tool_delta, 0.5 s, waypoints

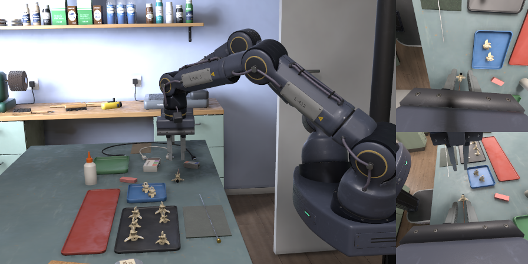R -75 381 1483, 3 68 -74, -100 0 -4, 20. L -71 391 1333, 0 100 6, -100 0 -4, 26. Base. Camera 499, 0 23 97, 100 2 0

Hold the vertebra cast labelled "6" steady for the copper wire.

R501501490500500500500 L506500492500500500500 B500500500
